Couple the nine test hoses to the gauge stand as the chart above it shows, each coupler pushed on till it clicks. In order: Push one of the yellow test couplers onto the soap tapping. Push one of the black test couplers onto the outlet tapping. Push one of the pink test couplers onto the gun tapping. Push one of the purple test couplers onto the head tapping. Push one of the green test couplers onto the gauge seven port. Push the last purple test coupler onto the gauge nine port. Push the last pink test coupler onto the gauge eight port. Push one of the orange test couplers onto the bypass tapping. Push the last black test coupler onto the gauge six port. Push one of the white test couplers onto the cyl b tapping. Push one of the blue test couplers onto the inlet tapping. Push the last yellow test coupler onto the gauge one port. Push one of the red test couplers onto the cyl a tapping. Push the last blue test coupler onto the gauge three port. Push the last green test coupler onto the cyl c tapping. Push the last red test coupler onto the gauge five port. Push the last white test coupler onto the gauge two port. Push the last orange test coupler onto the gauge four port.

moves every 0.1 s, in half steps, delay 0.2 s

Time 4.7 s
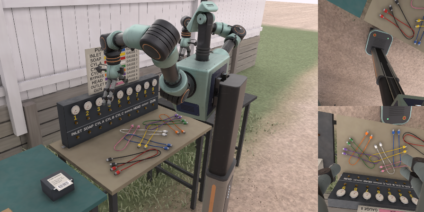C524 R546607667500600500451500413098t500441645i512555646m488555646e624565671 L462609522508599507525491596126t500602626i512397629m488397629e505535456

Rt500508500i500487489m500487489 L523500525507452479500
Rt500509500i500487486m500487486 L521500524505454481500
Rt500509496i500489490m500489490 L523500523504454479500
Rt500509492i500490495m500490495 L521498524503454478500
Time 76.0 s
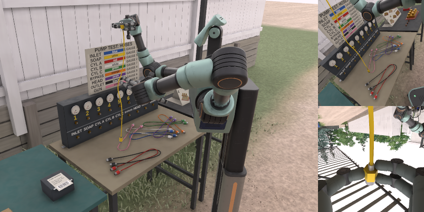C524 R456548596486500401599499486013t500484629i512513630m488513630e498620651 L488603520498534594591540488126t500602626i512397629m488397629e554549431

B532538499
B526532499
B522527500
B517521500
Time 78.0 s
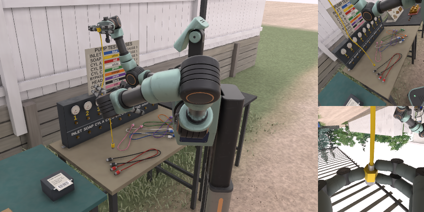C524 R434548571486500401599499486013t500484629i512513630m488513630e474620623 L466603494498534594591540487126t500602626i512397629m488397629e530549403

R519504523512508503500
R525506531517510502500
R529508536520512502500
R527508534520512502500
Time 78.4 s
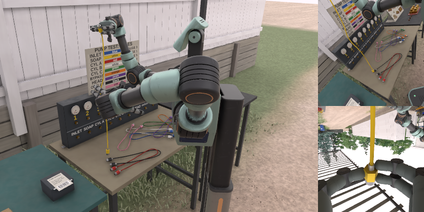C524 R436549574482507402598501482013t500484629i512513630m488513630e475619626 L466603494498534594591539487126t500602626i512397629m488397629e530549403

R526508536520512502500
R526508536520512502500
R526508536520514499500
R527510537520514499500
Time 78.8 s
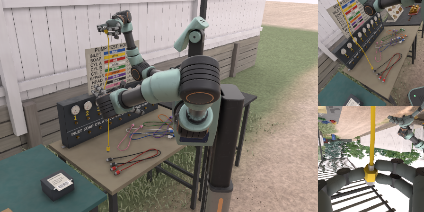C524 R441552582473520406596506473013t500484629i512513630m488513630e481615632 L466603494498534594591540487126t500602626i512397629m488397629e530549403

R527510534518514501500
R527508534518514501500
R527508534517516499500
R527510534516518498500
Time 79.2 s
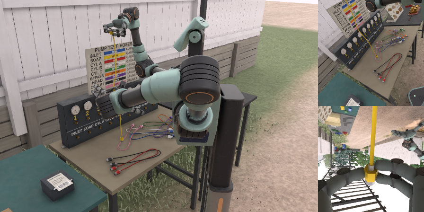C524 R445554590463533413593510464013t500484629i512513630m488513630e486612638 L466603494498534594591540487126t500602626i512397629m488397629e530549403

R526514536516520498500
R526520536519524498500
R526544536524528491500
R522572531529532485500
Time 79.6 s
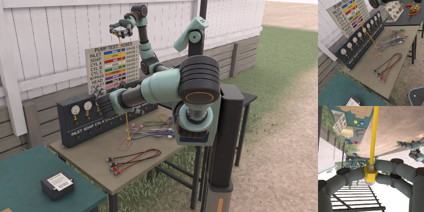C524 R450557598452543423587514453013t500484629i512513630m488513630e494610644 L466603494498534594591540487126t500602626i512397629m488397629e530549403

R504598512529530479500
R483612491524524476500
R457614475514516473500
R440610466506512475500
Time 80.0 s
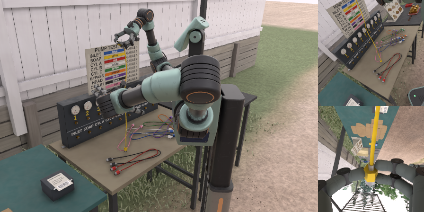C524 R451578603445564447576514437013t500484629i512513630m488513630e509613652 L467603494498534594591540487126t500602626i512397629m488397629e530549403

R435604460497512480500
R440596463492514481500
R469558476
R495518491499504496500
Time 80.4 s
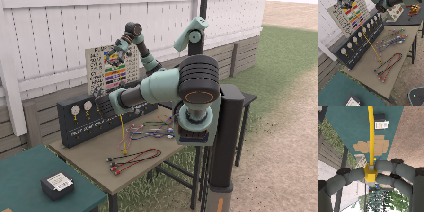C524 R439599597451572452572503431013t500484629i512513630m488513630e503623647 L466604494498534594591539488126t500602626i512397629m488397629e529548403

R507498499
Rt500510495i500491496m500490495
Rt500509495i500492496m500491495
hold
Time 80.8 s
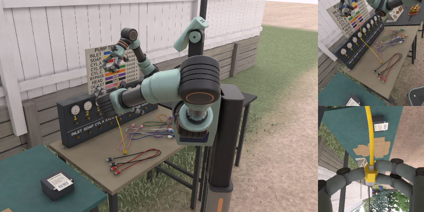C524 R436604595452574452570499429013t500484629i512513630m488513630e499629644 L467603494498534594591540487126t500602626i512397629m488397629e530549403

R499502498i500492496
R480532485495506494500
R457574468489514486500
R441600458482522481500
